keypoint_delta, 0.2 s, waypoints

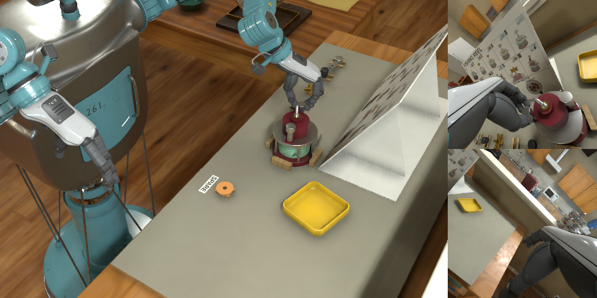R -247 629 641, 0 100 0, 83 0 -55, 96, tips 15 -12 123, 21 106 124, 4 106 125. L 159 811 1022, 0 100 0, -100 0 4, 13, tips 15 -32 124, 25 -60 126, 6 -61 125. Base. Camera 944, -2 68 73, 100 3 0

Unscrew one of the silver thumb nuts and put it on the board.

R500500500t500500500 L501500498515500493485500512t502482493i498510497m500508496 B500500500
